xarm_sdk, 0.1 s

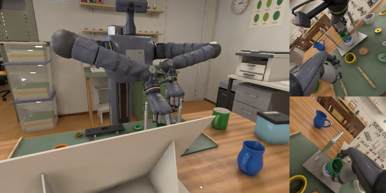R 542 -124 100, 0 0 -100, 99 -11 0, 50, tips 15 14 124, 24 79 125, 6 79 125, -10 43 56, -22 42 51. L 424 23 108, 0 0 -100, -95 33 0, 16, tips 15 -31 124, 24 -62 125, 6 -62 125, -10 -40 66, -21 -40 59. Base. Camera 977 -500 411, -79 53 -31, 55 84 2
right.set_servo_cartesian([541.5, -124.4, 100.0, 180.0, 0.2, 83.6])
right.set_gripper_position(442)
right.move_thumb(14.8, 14.2, 124.3)
right.move_index(24.2, 79.1, 125.3)
right.move_middle(6.0, 79.2, 125.4)
right.move_ring(-10.1, 42.8, 56.0)
right.move_little(-21.9, 42.1, 50.9)
left.set_servo_cartesian([424.4, 23.1, 107.7, -179.8, 0.1, -109.0])
left.set_gripper_position(137)
left.move_thumb(15.0, -31.3, 124.2)
left.move_index(23.9, -61.8, 124.9)
left.move_middle(5.9, -61.8, 125.2)
left.move_ring(-10.0, -40.0, 66.3)
left.move_little(-21.2, -39.6, 59.2)
base.move(0.0, 0.0, 0.0)

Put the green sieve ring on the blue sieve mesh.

right.set_servo_cartesian([541.3, -124.7, 98.5, 180.1, 0.2, 83.6])
right.set_gripper_position(307)
right.move_thumb(15.8, 23.3, 123.3)
right.move_index(23.2, 75.1, 125.3)
right.move_middle(6.0, 74.1, 125.1)
right.move_ring(-10.5, 42.4, 56.6)
right.move_little(-21.3, 41.4, 51.5)
left.set_servo_cartesian([403.8, -23.5, 92.6, -179.8, 0.1, -106.5])
left.set_gripper_position(138)
left.move_thumb(15.2, -31.2, 124.2)
left.move_index(23.9, -61.9, 124.9)
left.move_middle(5.9, -61.9, 125.2)
left.move_little(-21.8, -39.6, 58.7)
base.move(0.1, 0.1, 0.0)
